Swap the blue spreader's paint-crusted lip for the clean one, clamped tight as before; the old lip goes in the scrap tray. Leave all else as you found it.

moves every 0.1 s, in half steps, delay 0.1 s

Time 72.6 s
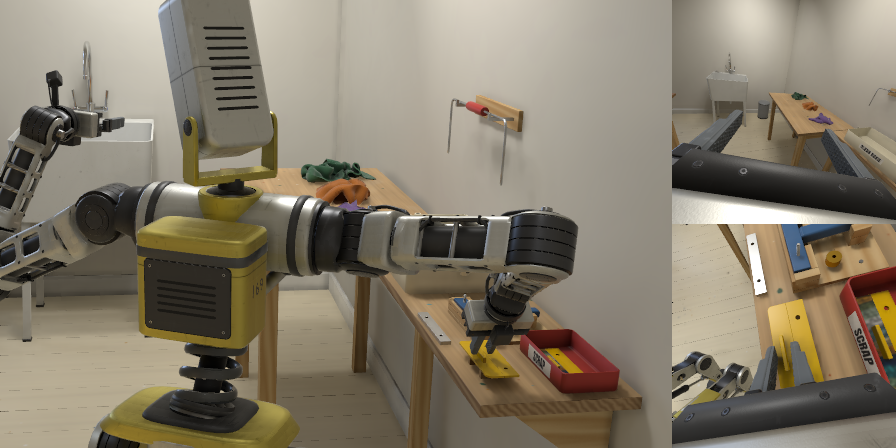C516 R573666621490581558598500518019e572587526 L380577700518507598598506481110e348638625

R500508500
hold
hold
R500500500500500500480
hold
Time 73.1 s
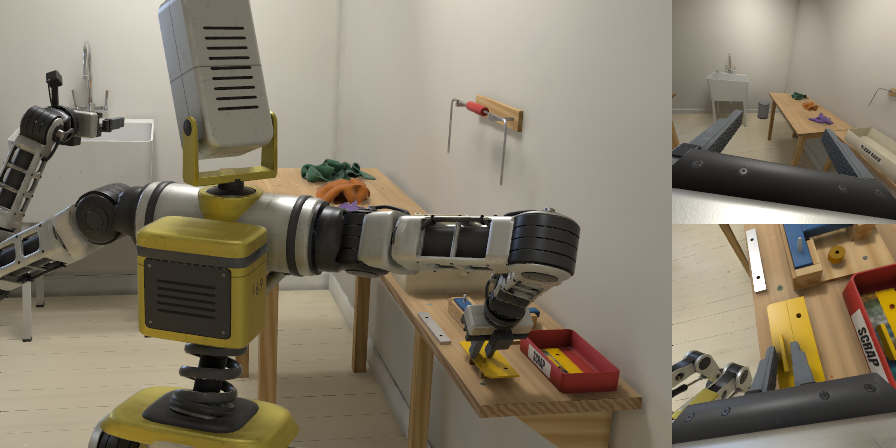C516 R573667621489581558598500518008e572587526 L380577700518507598598506481110e348638625

hold
hold
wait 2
R500488500
R500474502
R497458514
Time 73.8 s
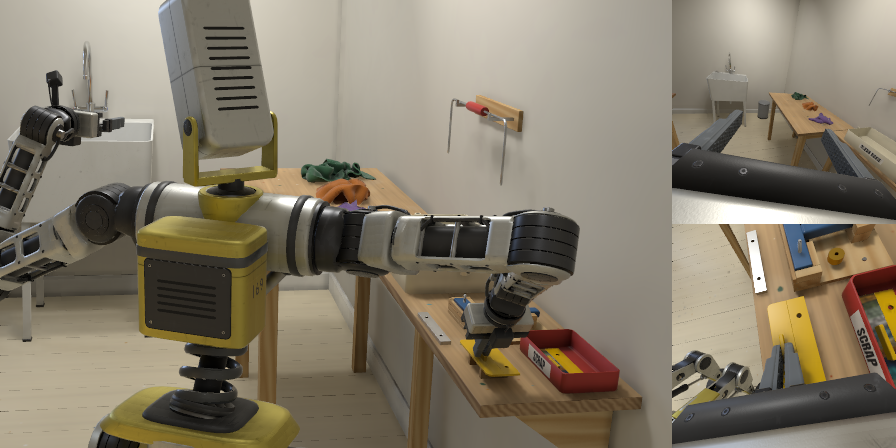C516 R573664621489581558598500518004e571586525 L380577700518507598598506481110e348638625

R492452532
R487464563e534520540
R482482591e557536569
R479492607e564548589
R477494607e557554597
